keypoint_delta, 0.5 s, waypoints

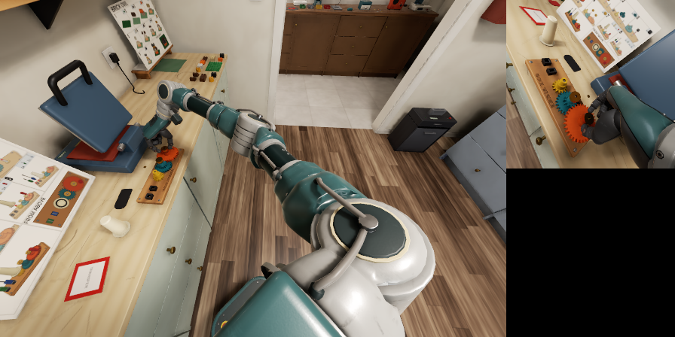R -345 506 478, -1 100 0, -89 -1 -45, 14, tips 15 27 124, 15 68 125, 6 44 74, -10 40 66, -21 39 60. Base. Camera 574, 0 80 60, 100 0 0

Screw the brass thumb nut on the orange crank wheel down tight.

R502499501499501487501501513t500502500i500496500m500500500r500500500l500500500
